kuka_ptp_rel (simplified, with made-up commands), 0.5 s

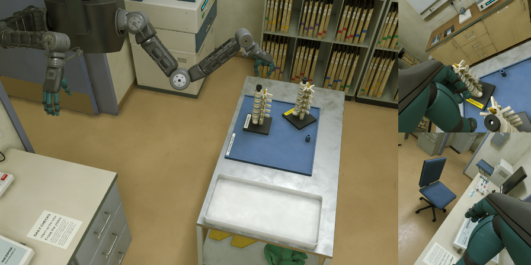R joints 110 7 -86 76 70 -90 76, 591 72 589, 3 2 -100, 99 -12 3, 96, tips 15 -12 123, 21 106 124, 4 106 125, -13 107 122. L joints 28 33 92 96 -24 -88 -16, 63 848 354, 0 0 -100, 7 -100 0, 33, tips 15 -22 124, 24 -70 126, 6 -71 125, -10 -40 66. Torso joints 577. Base. Camera 1668 710 1604, -68 -8 -72, -9 100 -2

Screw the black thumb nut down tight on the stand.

L: PTP_REL {A1 0.17, A2 2.63, A3 -0.45, A4 -1.15, A5 -0.22, A6 -1.48, A7 -0.32}
L: GRIP(33.3)
